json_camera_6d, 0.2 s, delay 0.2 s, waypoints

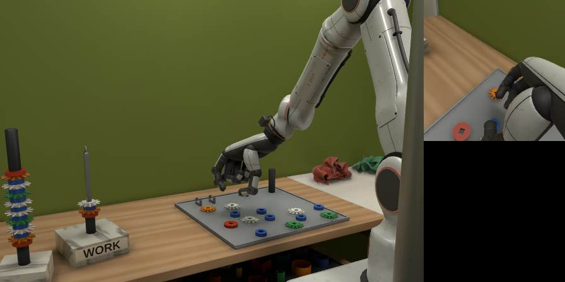R 55 149 1191, -24 97 -6, -73 -13 67, 30, tips 23 31 156, 23 102 158, 9 62 106, -14 57 94, -30 56 85. Base. Camera 448, -1 -98 -19
{"arm": {"position": [0.055, 0.149, 1.191], "rotation": [-0.644, -0.207, -0.737, -0.727, -0.135, 0.673], "gripper": 0.030, "thumb": [0.023, 0.031, 0.156], "index": [0.023, 0.102, 0.158], "middle": [0.009, 0.062, 0.106], "ring": [-0.014, 0.057, 0.094], "little": [-0.030, 0.056, 0.085]}, "base": [0.000, 0.000, 0.000]}

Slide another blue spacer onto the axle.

{"arm": {"position": [0.131, 0.172, 1.227], "rotation": [-0.684, -0.210, -0.699, -0.689, -0.130, 0.713], "gripper": 0.030, "thumb": [0.023, 0.031, 0.156], "index": [0.023, 0.102, 0.158], "middle": [0.009, 0.062, 0.105], "ring": [-0.014, 0.058, 0.093], "little": [-0.030, 0.056, 0.085]}, "base": [-0.001, 0.001, 0.000]}
